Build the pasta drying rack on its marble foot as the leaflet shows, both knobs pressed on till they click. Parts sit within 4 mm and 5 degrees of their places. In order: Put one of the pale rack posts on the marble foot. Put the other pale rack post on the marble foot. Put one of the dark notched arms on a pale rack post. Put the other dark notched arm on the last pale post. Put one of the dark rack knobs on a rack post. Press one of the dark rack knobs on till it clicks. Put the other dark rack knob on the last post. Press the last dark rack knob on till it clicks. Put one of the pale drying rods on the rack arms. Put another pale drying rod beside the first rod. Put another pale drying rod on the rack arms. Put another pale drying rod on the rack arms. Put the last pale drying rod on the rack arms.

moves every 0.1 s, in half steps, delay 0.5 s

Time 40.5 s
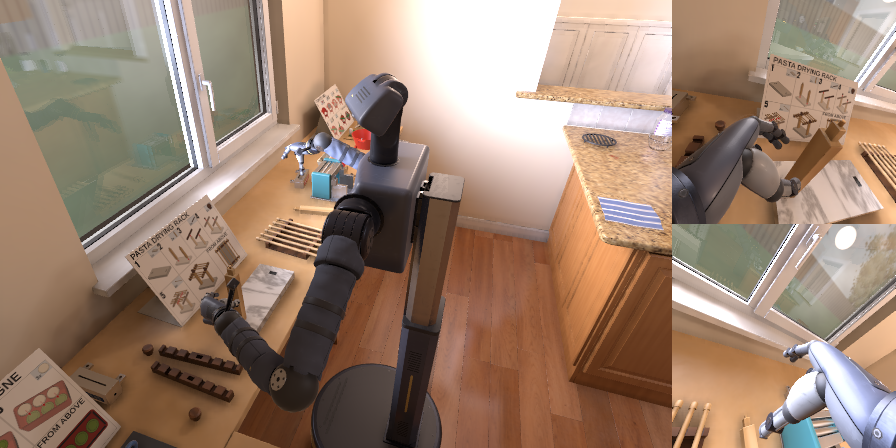C534 R460691651476595519436470571096t515488623i523606624m506606625r490540566l479539560e560683607 L416720478517557580597502478053t514488624i524419626m506419626r490460566l479461560e479673373

R537508498475520495500e513492500
R525506498482514497500e507494502
R514502498489508499500
R506500498
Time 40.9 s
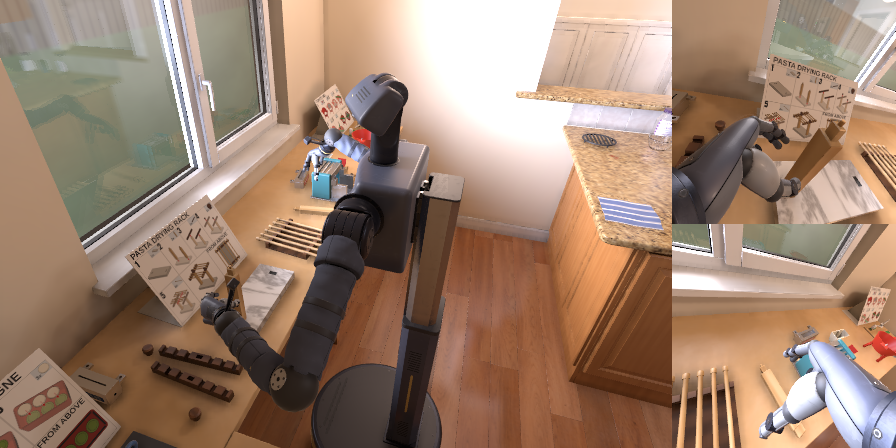C534 R476700652479597486459504591096t515488623i523606624m506606625r490540566l479539560e567681607 L416720478517557580597502478053t514488624i524419626m506419626r490460566l479461560e479673373

hold
hold
hold
R496500508503502491500t500506501i500490501m500493500
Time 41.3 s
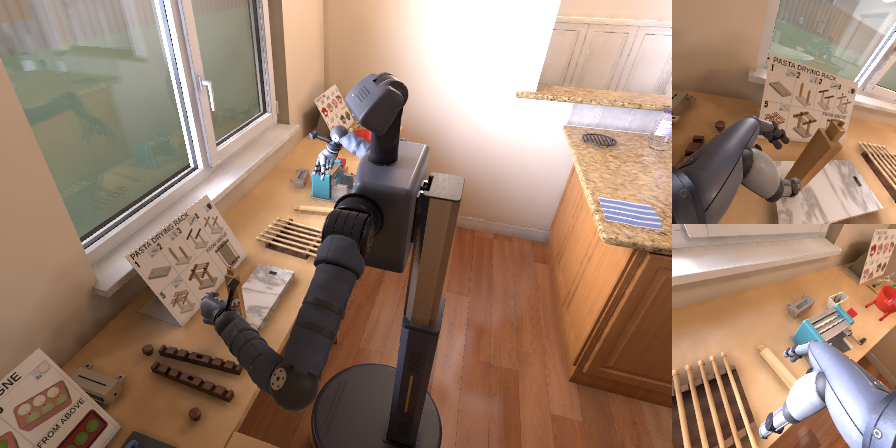C534 R485703651477592468477527593096t515488623i523606624m506606625r490540566l479539560e569680607 L416720478517557580597502478053t514488624i524419626m506419626r490460566l479461560e479673373

R490500516507506483500t500512501i500485501m500488500
R487502525511510475500t500512501i500487500m500488500
R484508528513514470500t500512500i501489500m500488500
R483518533515514468500t500512500i501490500m500488500
R483530533515514468500t500511500i500495500m500489500
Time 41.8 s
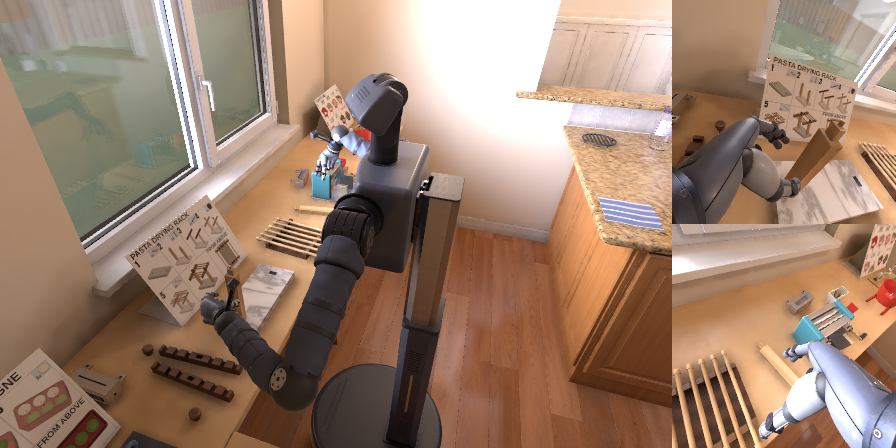C534 R486703651477591466478529593096t515488623i523606624m506606625r490540566l479539560e570680607 L416720478517557580597502478053t514488624i524419626m506419626r490460566l479461560e479673373

R485546532515514468500t500505500i500496500m500495500
R483564533515514468500t500499500i500499500m501500500
R483582531515512468500t500506500i500495500m500497500r500500499l500500499
R484596528515512470500t500502500i500499500m500498500l500501500
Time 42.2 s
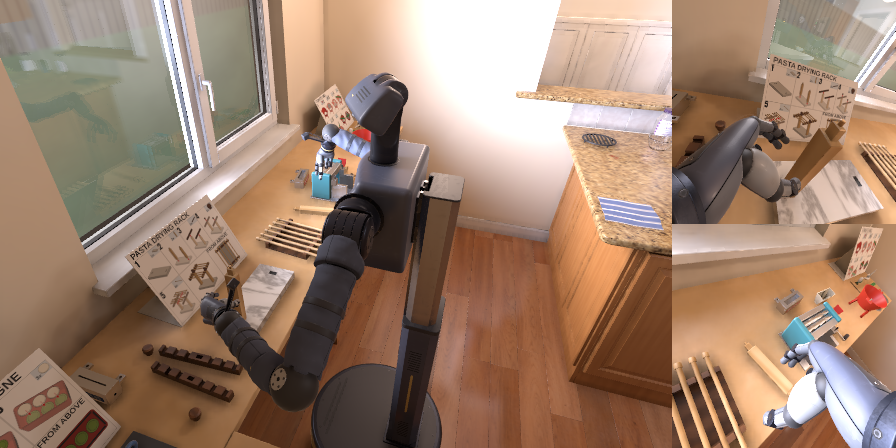C534 R484704656491596474489525596073t515502624i523588625m506592625r490540566l479539560e563673613 L416720478517557580597502478053t514488624i524419626m506419626r490460566l479461560e479673373

R487604525514510472500t500506500i500497500m500496500
R490604520511508477500t500499500i500501500m501500500l500500501
R497594516509508482500m500501500
R503580510506506487500i500502500
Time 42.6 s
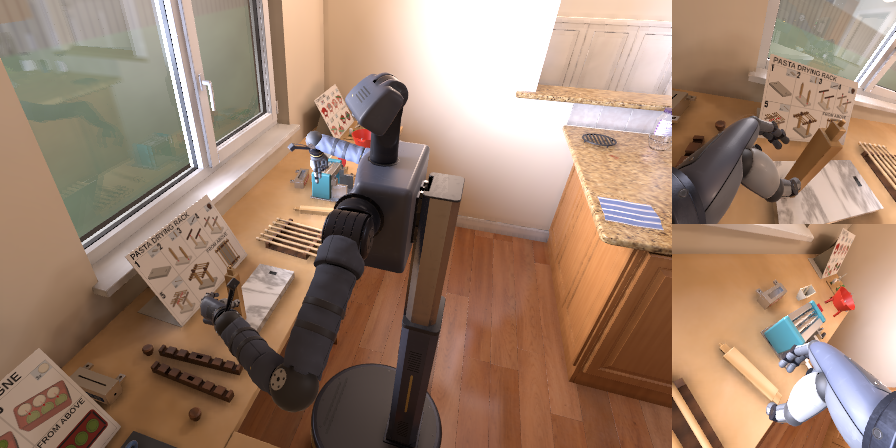C534 R482714663512598484505516599057t515511624i524582625m506583625r490540566l479539560e549673616 L416720478517557580597502478053t514488624i524419626m506419626r490460566l479461560e479673373

R506558504504502494500
R506538500
R506520498
R504508499500500500500
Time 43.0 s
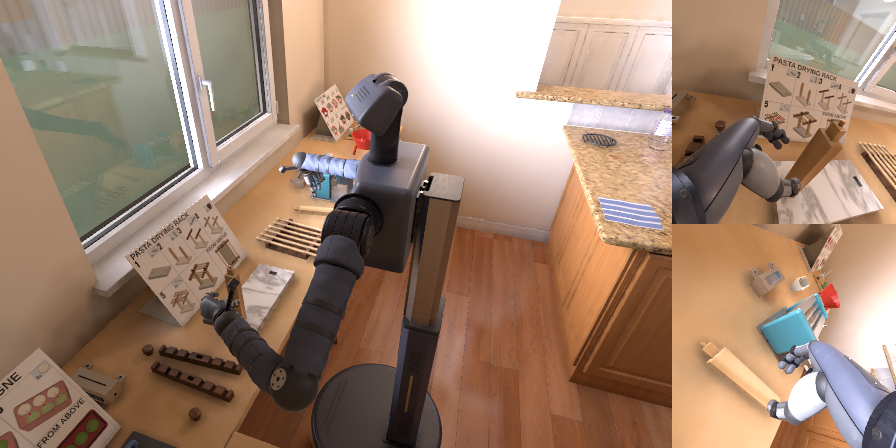C534 R480732669530595491514506599049t515515624i524579625m506580625r490540566l479540559e533679611 L416720478517557580597502478053t514488624i524419626m506419626r490460566l479461560e479673373

hold
hold
hold
R506516498
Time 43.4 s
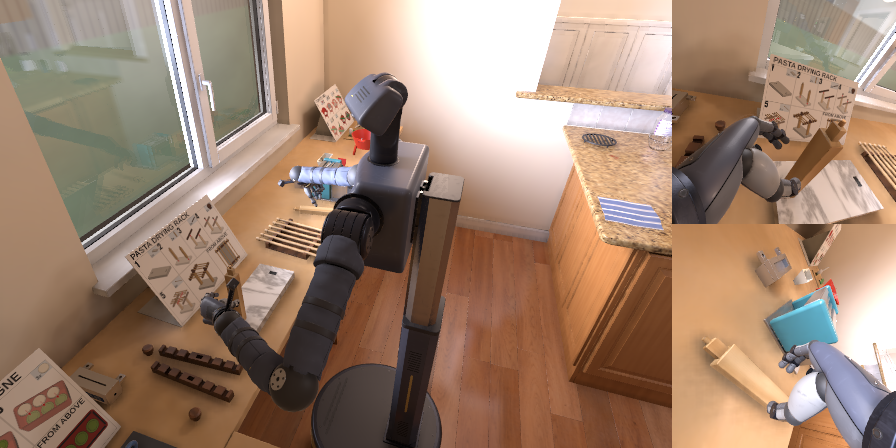C534 R480747671537593493517500599053t515513624i524581625m506581625r490540566l478539560e525681607 L416720478517557580597502478053t514488624i524419626m506419626r490460566l479461560e479673373

R510534497
R511542496
R510538497502500499500
R510530499
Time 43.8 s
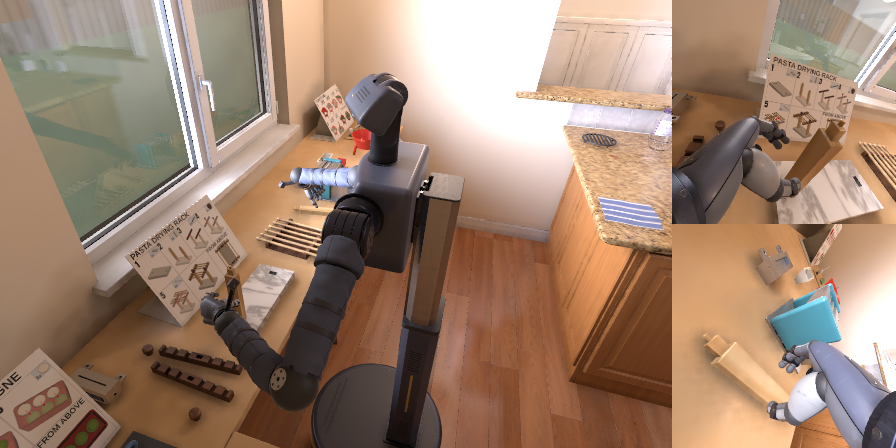C534 R481748671537593493517500599053t515513624i524581625m506581625r490540566l478539560e525682607 L416720478517557580597502478053t514488624i524419626m506419626r490460566l479461560e479673373

R508522499
R504512499
hold
hold
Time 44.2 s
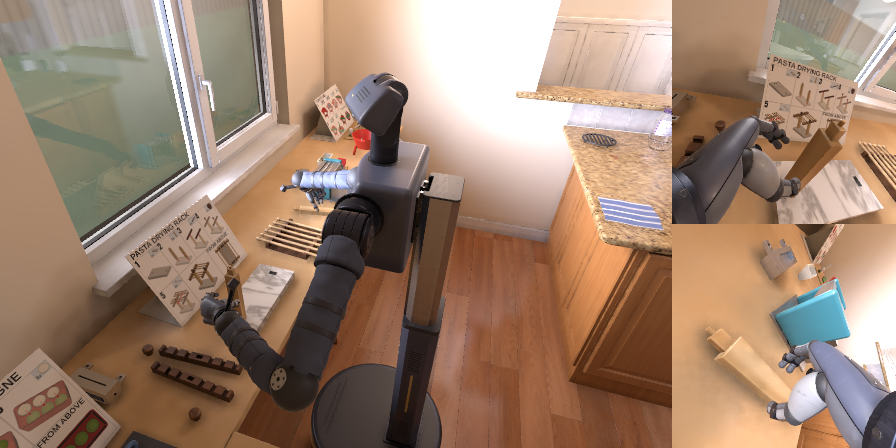C534 R482754670537593493517500599053t515513624i524581625m506581625r490540566l478539560e524683605 L416720478517557580597502478053t514488624i524419626m506419626r490460566l479461560e479673373

hold
Rt500505500i500495500m500495500
hold
Rt500505500i500495500m500495500
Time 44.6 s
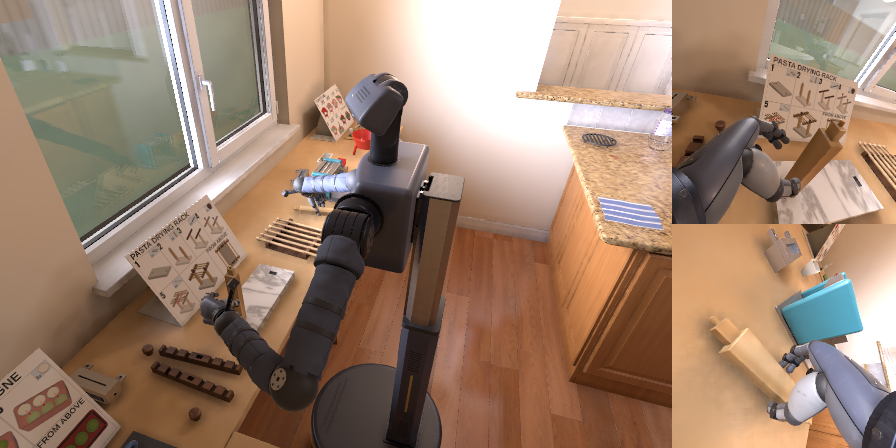C534 R484759670537593494517500599053t515513624i524581625m506581625r490540566l478539560e523684604 L416720478517557580597502478053t514488624i524419626m506419626r490460566l479461560e479673373

Rt500504500i500495500m500495500
Rt500504500i500495500m500495500
Rt500504500i500495500m500495500
Rt500501500i500499500m500499500
Rt500508498i499497499m500497498l501500499
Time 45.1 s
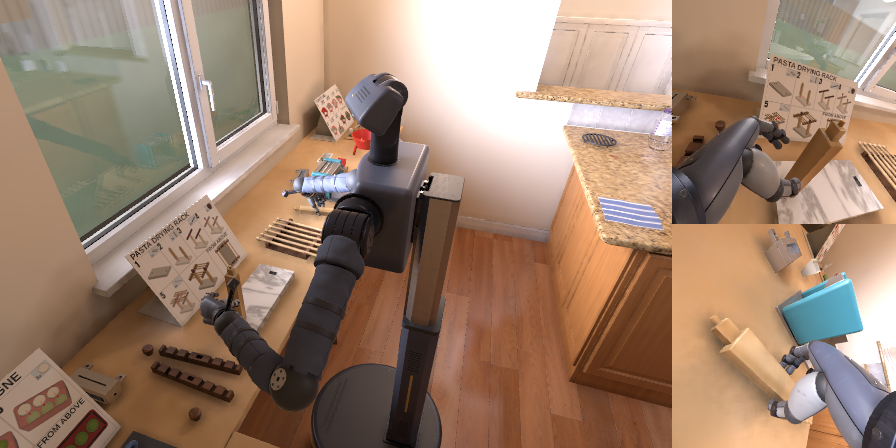C534 R484759670537593494517500599045t515517625i524576625m506577625r490540566l478539560e524685604 L416720478517557580597502478053t514488624i524419626m506419626r490460566l479461560e479673373

Rt501516496i499493498m500494497r500500497l501500497
Rt502521495i499490498m500491497
R500490500t501519496r500500497l501500497
R500474500t501519496i499490498m500490498r500500497l501500497
R500458500
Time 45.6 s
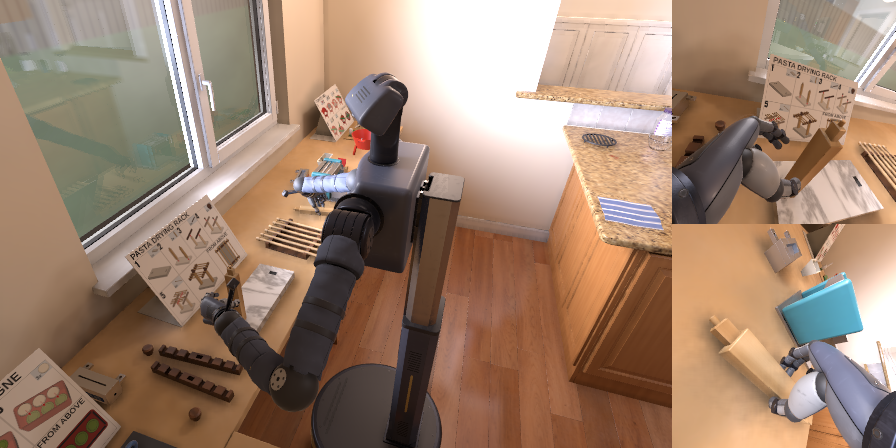C534 R484759670537593494517499599038t515519625i524572626m506572626r490540566l478539560e524684604 L416720478517557580597502478053t514488624i524419626m506419626r490460566l479461560e479673373

R500448500r500500497l500500498
R502452499
R500464500m499490497r500501497l500500498
R500480500
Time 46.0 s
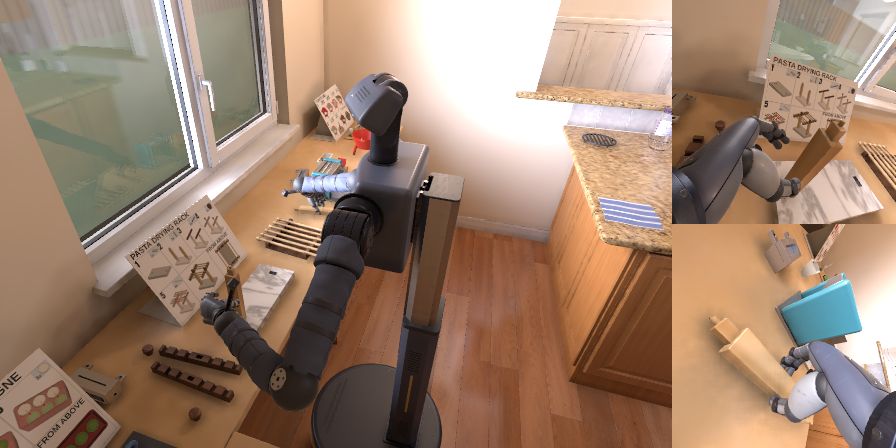C534 R484758670537593494517499599035t515522624i524572625m506572625r490540562l479539556e524684604 L416720478517557580597502478053t514488624i524419626m506419626r490460566l479461560e479673373

R500490500
Rr499501499l500501499
hold
hold
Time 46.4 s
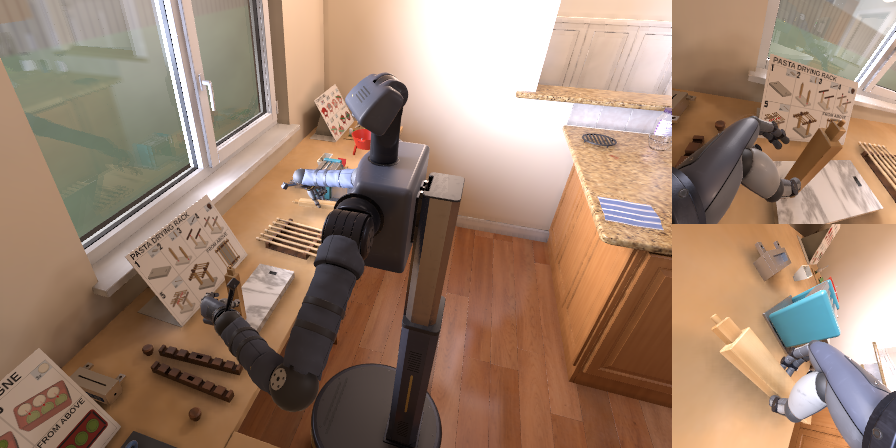C534 R484748670537593494517499599035t515522624i524571625m507572625r491540559l479539554e529683607 L416720478517557580597502478053t514488624i524419626m506419626r490460566l479461560e479673373

R494476489497496503500r500501499l500501499e518492511
R489450472496492506500e535488516
R483430453492488509500e544488517
R475424437489486512500
R471428423486482515500
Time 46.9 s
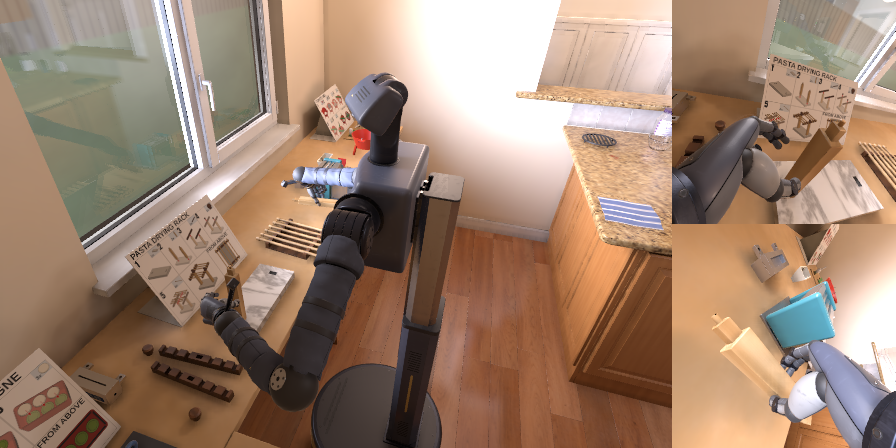C534 R484746670537593494517500599035t515522624i524571625m506571625r490541557l479540552e530683608 L416720478517557580597502478053t514488624i524419626m506419626r490460566l479461560e479673373

R465438413485480518500
R463452407483478518500
R462462403483476520500
R459470400482476521500
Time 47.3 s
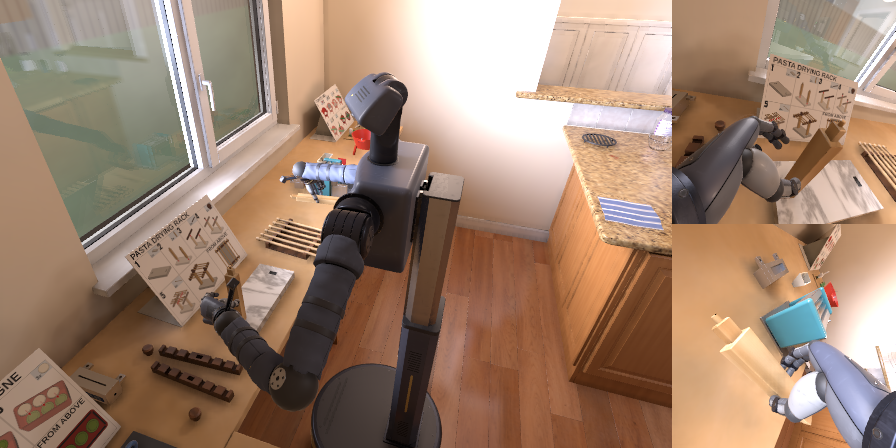C534 R482740666535594493513502599035t515522624i524571625m506571625r490542556l478541551e536681610 L416720479517557580597502477053t514488624i524419626m506419626r490460566l479461560e479673373

R458476398482476521500e507512489
R458482398480474521500
R458486398480474521500
R458490398480474523500
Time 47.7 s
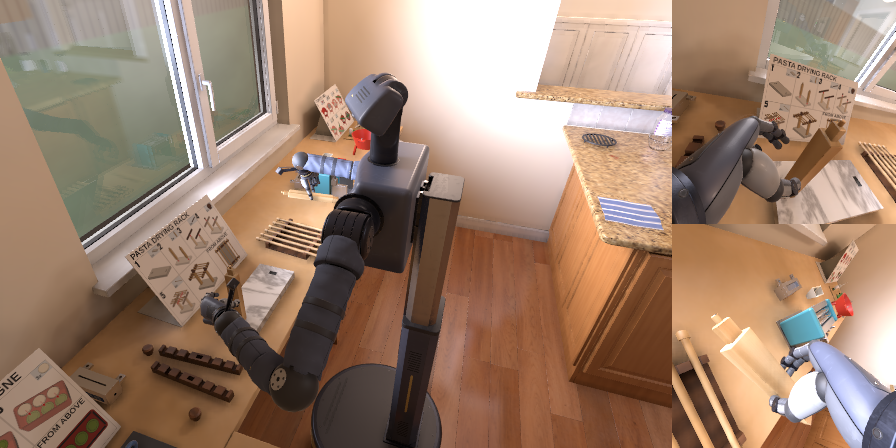C534 R474725647523596488497514599035t515522624i524571625m506571625r490542556l478541551e543681611 L416720478517557580597502477053t514488624i524419626m506419626r490460566l479461560e479673373

R459492400482474523500
R459496400482474523500
R459500400480474523500
R459500400480474523500
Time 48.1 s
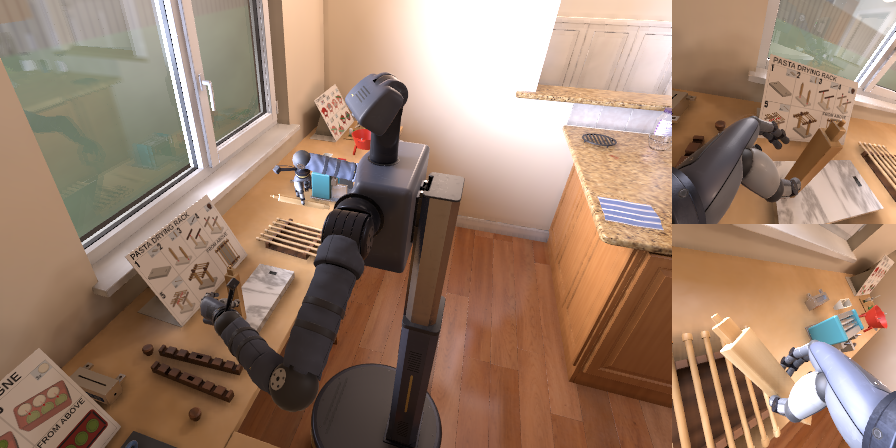C534 R465720625511597478476524594035t515522624i524571625m506571625r490542556l478541551e545683608 L416720478517557580597502477053t514488624i524419626m506419626r490460566l479461560e479673373

R459500400482474523500
R458500398482474523500
R459502400482474521500
R459502400482476521500
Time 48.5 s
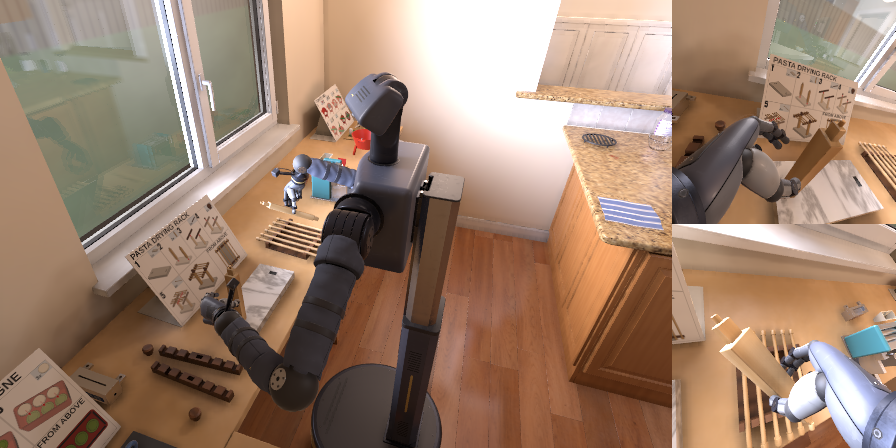C534 R457718606502595468456529585035t515522624i524571625m506571625r490542556l478541551e544689603 L416720478517557580597502478053t514488624i524419626m506419626r490460566l479461560e479673373

R457502401482476523500e482524466
R457504401482476523500
R461508406483476520500
R467518418485480518500
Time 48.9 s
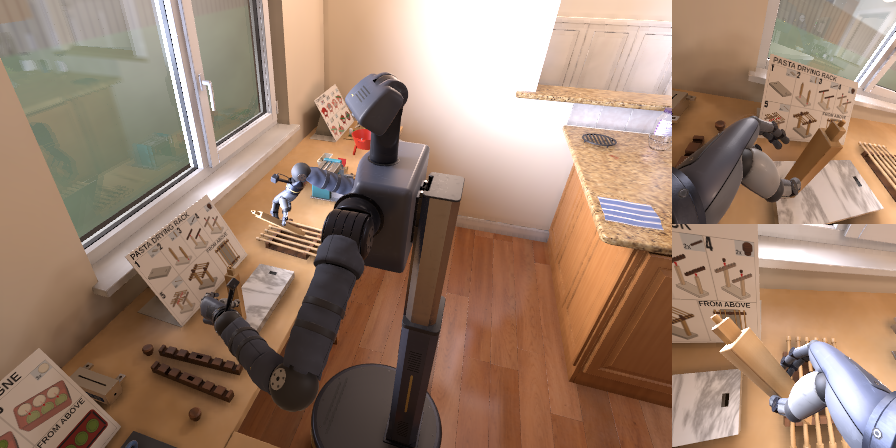C534 R446718581493588454434531568035t515522624i524571625m506571625r490542556l478541551e542696596 L416720478517557580597502478053t514488624i524419626m506419626r490460566l479461560e479673373

R473528437488486514500
R484532465494492508500
R496528487
R499516498
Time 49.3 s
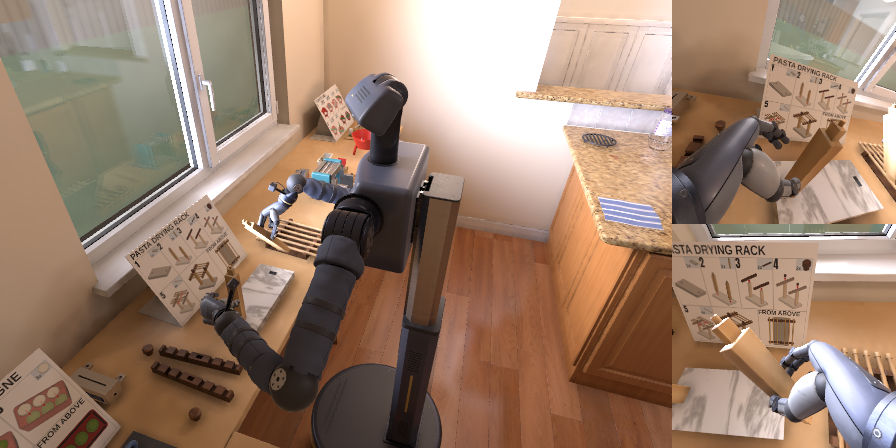C534 R437719559490580441418527551035t515522624i524571625m506571625r490542556l478541551e538701588 L416720478517557580597502478053t514488624i524419626m506419626r490460566l479461560e479673373

R500506500
hold
hold
hold
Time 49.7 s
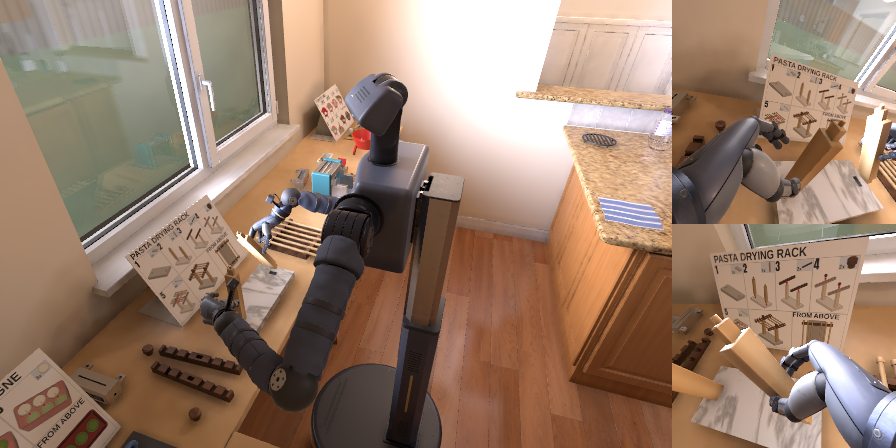C534 R431724544490574434410522538035t515522624i524571625m506571625r490542556l478541551e535705581 L416720478517557580597502478053t514488624i524419626m506419626r490460566l479461560e479673373

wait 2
R503504501498500501500
R503510501497500499500
R500510500
R497506499
R498504501497500503500
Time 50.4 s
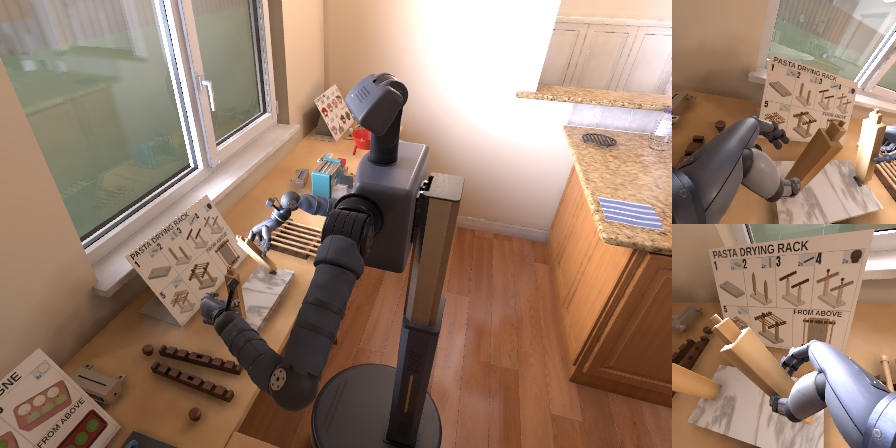C534 R431726544489574434410522539035t515522624i524571625m506571625r490542556l478541551e536705581 L416720478517557580597502478053t514488624i524419626m506419626r490460566l479461560e479673373

R499502503492500509500
R508498512486500515500
R518496522480500523500
R526496527475500527500
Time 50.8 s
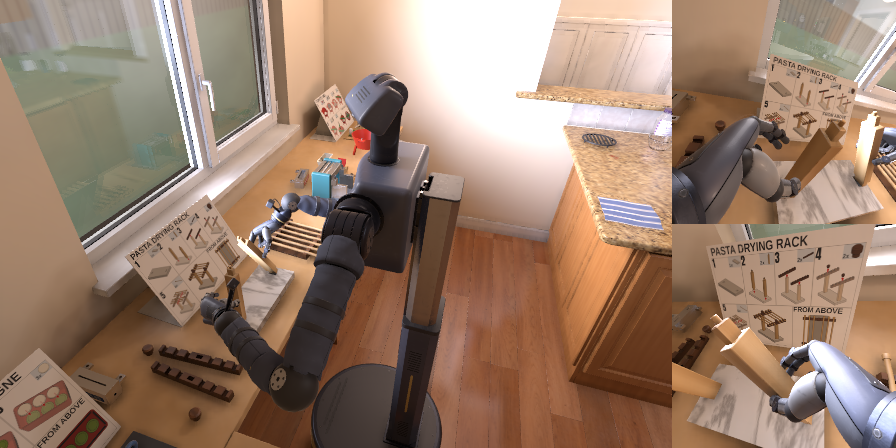C534 R431728544490573433410523538035t515522624i524571625m506571625r490542556l478541551e536705580 L416720478517557580597502478053t514488624i524419626m506419626r490460566l479461560e479673373

R530498528473500528500
R530502528475500527500
R530506528477500526500
R526510523480500521500
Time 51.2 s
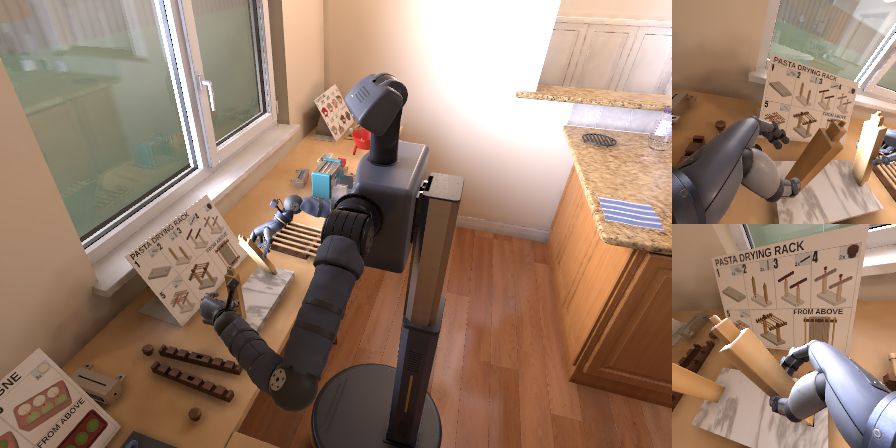C534 R432728545484567427409518536035t515522624i524571625m506571625r490542556l478541551e539706580 L416720478517557580597502478053t514488624i524419626m506419626r490460566l479461560e479673373

R521514518484502516500
R514518510492500509500e514504485
R508518504497500505500e506502494
R504516499e501504496
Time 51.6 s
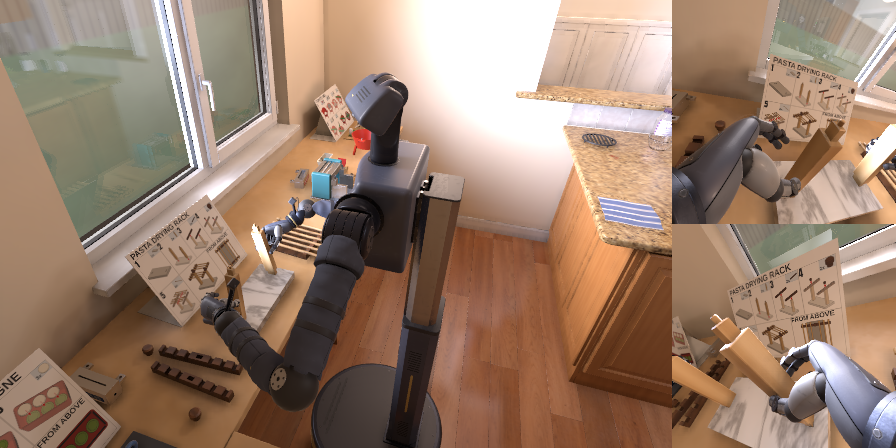C534 R437727551473549417406506534035t515521624i524571625m506571625r490542556l478541551e552704583 L416720478517557580597502477053t514488624i524419626m506419626r490460566l479461560e479673373

R502514499e500504494
R500506500e499502496
Re497500499
hold
